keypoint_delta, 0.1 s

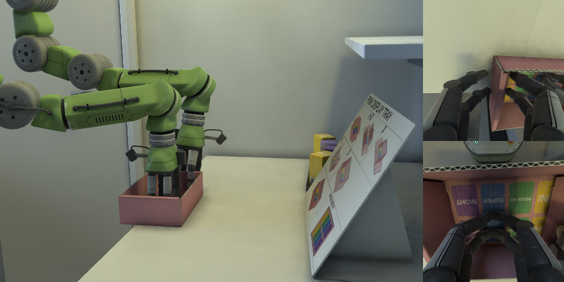R -116 389 1085, 1 100 1, 22 -1 98, 0, tips 19 -5 145, 18 4 145, -18 3 145, -18 -6 145. L -75 369 1216, -14 98 -12, -14 -14 -98, 37, tips 19 35 146, 18 -18 146, -18 -12 147, -18 31 147. Base. Camera 405, -1 21 98, 100 2 0

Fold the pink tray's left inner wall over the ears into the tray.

R497510499498499495500499504t500529481i500459467m500459467r500540469 L501502501500501509500498500t500499500i500504500m500506500r500498500 B500500500
